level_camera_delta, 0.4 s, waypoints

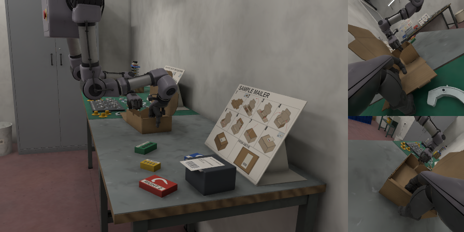R -79 372 1436, 2 100 3, -45 -1 89, 32, tips 15 23 124, 23 70 125, 5 70 125, -11 39 65, -27 37 59. L -226 404 1760, 15 94 -32, -41 35 84, 33, tips 15 -13 111, 24 -79 113, 5 -43 74, -11 -40 66, -27 -37 60. Base. Camera 420, 1 23 97, 100 -3 0

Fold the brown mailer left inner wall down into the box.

R496511498498500503500t500500500i500500500m500500500r500501506l500500500 L510450470494500497500t500500501i500500500m500500500r500500500l500500500
